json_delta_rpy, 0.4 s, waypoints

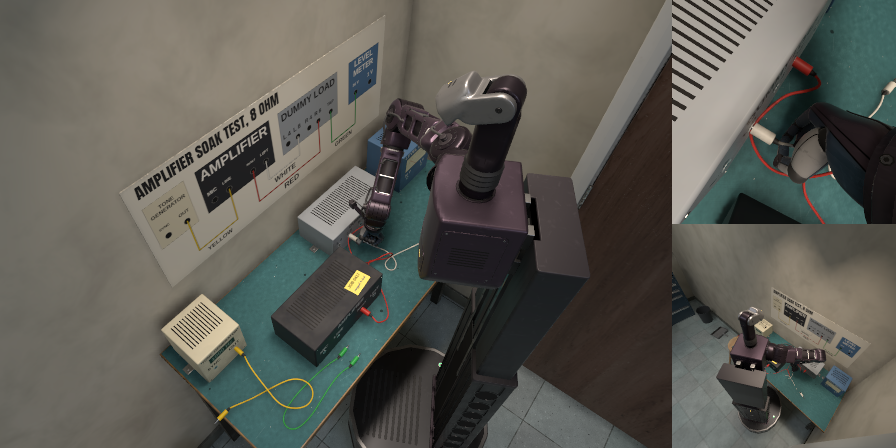R 278 -278 38, 46 37 -81, -43 -71 -56, 0, tips 15 34 88, 17 39 90, 5 37 57, -8 33 51, -17 33 46. Base. Camera 179 592 1234, 12 -61 -78, -98 -18 -2

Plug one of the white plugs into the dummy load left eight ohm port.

{"arm": {"position": {"x": 20.2, "y": -10.6, "z": 0.0}, "rotation": {"roll": -0.4, "pitch": -0.3, "yaw": -0.8}, "thumb": {"thumb_x": 3.5, "thumb_y": 16.0, "thumb_z": -10.7}, "index": {"index_x": 4.8, "index_y": -16.8, "index_z": -14.7}, "middle": {"middle_x": 0.0, "middle_y": 1.0, "middle_z": -3.4}, "ring": {"ring_x": 0.0, "ring_y": 0.9, "ring_z": -2.7}, "little": {"little_x": -0.3, "little_y": 1.0, "little_z": -2.6}}, "base": {"forward": 0.4, "left": -0.2, "turn_left": 0.0}}
